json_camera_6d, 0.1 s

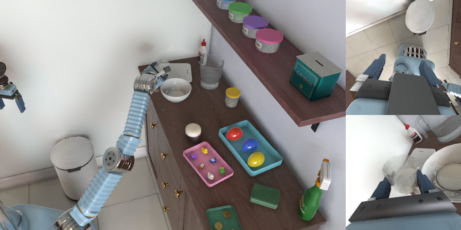R -63 -208 1479, 24 -39 89, 67 73 14, 67. L -733 -35 1433, -1 73 69, 98 15 -14, 94. Camera 1804, 1 -73 -69
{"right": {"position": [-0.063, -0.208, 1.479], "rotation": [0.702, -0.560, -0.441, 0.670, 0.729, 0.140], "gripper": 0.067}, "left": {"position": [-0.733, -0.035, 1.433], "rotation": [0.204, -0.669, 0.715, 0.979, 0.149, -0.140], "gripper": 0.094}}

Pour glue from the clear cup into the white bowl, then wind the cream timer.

{"right": {"position": [-0.063, -0.209, 1.479], "rotation": [0.702, -0.559, -0.441, 0.669, 0.730, 0.141], "gripper": 0.058}, "left": {"position": [-0.733, -0.035, 1.434], "rotation": [0.205, -0.670, 0.714, 0.979, 0.149, -0.141], "gripper": 0.094}}
